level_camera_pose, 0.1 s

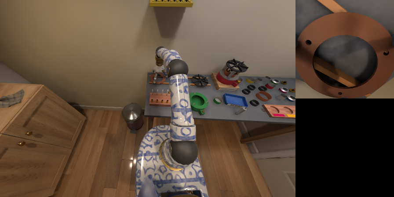R 94 648 672, 0 100 1, -100 1 -6, 141, tips 0 -78 147, 68 39 147, -69 39 147. Base. Camera 672, 0 83 56, 100 0 0
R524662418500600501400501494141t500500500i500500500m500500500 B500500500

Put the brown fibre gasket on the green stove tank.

R524661418500600501400500494127t500512503i483491505m517491505
